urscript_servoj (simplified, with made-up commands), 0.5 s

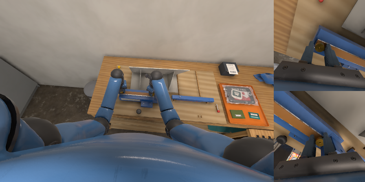R joints -18 15 82 0 -97 148, 506 -77 907, 0 0 -100, 76 -65 0, 24. L joints -7 10 88 0 -99 -158, 498 162 907, 0 0 -100, 25 -97 0, 32. Torso joints 805. Base. Camera 94 5 1711, 46 4 -89, 9 -100 0
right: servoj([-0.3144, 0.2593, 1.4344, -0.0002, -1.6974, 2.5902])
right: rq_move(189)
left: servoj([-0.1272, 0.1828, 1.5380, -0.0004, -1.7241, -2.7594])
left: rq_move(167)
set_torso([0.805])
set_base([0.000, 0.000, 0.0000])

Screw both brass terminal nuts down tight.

right: servoj([-0.3275, 0.2419, 1.4581, -0.0029, -1.7024, 1.9109])
right: rq_move(149)
left: servoj([-0.1280, 0.1820, 1.5397, -0.0005, -1.7247, -2.7570])
set_base([0.000, 0.000, 0.0003])
